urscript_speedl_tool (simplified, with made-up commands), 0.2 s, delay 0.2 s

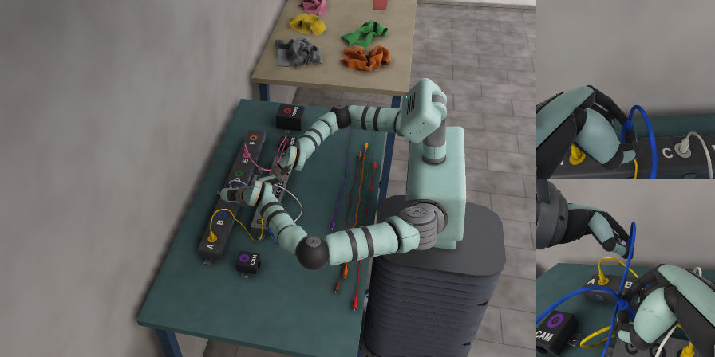R -102 1284 1218, -21 63 -75, -95 6 31, 2, tips 12 28 89, 16 48 92, 6 38 52. L -195 1247 1237, -8 72 69, 100 4 7, 3, tips 15 -28 90, 15 -49 92, 6 -38 52. Base. Camera 2275, -4 69 72, 100 5 0

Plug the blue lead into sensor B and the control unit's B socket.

right: speedl(in_tool([-0.064, 0.004, 0.041, -0.02, 0.16, -0.01]), a=5)
right: rq_move(255)
right: set_thumb([-0.002, -0.030, 0.020])
right: set_index([-0.008, 0.031, 0.029])
right: set_middle([0.000, 0.000, 0.000])
left: speedl(in_tool([-0.097, -0.031, 0.119, 0.01, 0.27, -0.08]), a=5)
left: rq_move(255)
left: set_thumb([0.000, 0.000, 0.000])
left: set_index([0.000, 0.000, 0.000])
left: set_middle([0.000, 0.000, 0.000])
set_base([0.000, 0.000, 0.00])
